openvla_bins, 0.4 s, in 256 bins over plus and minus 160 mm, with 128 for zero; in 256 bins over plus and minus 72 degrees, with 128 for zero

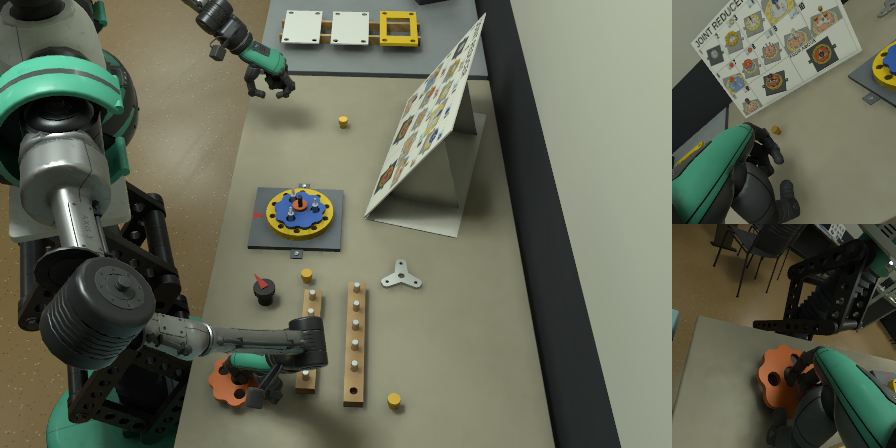R -133 274 1183, 0 71 71, -83 -40 40, 16, tips 17 25 107, 17 68 108, 6 45 63, -10 43 56, -22 42 51. L -145 -280 1599, 1 70 72, -100 -3 3, 11, tips 17 -28 106, 17 -66 108, 6 -44 74, -10 -40 66, -21 -39 59. Base. Camera 1051, 0 -70 -72

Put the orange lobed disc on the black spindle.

128 124 125 128 128 128 3 128 128 128 128 128 128 128 128 128 128 128 128 128 128 128 128 128 128 128 128 128 29 128 128 128 128 128 128 128 128 128 128 128 128 128 128 128 128 128 128
